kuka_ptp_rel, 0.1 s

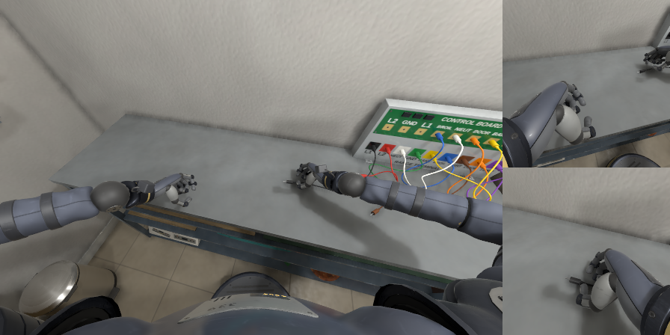R joints 49 66 -82 113 23 -29 100, 503 -199 28, 9 57 -82, 99 -16 0, 13, tips 18 27 107, 17 67 108, 6 43 74, -10 40 66, -22 39 59. L joints 75 78 -107 128 50 -20 70, 412 182 90, -10 -56 -82, -98 18 0, 13, tips 17 -27 107, 17 -67 107, 7 -44 74, -10 -40 66, -22 -39 60. Torso joints 753. Base. Head -2 52. Camera 125 -3 597, 62 -2 -79, -3 -100 0

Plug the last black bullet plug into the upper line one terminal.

R: PTP_REL {A1 -0.73, A2 -1.21, A3 0.18, A4 -0.85, A5 -0.91, A6 0.13, A7 0.13}
L: PTP_REL {A1 -0.02, A2 0.00, A3 0.02, A4 0.03, A5 -0.06, A6 -0.02, A7 0.06}
L: GRIP(13.4)
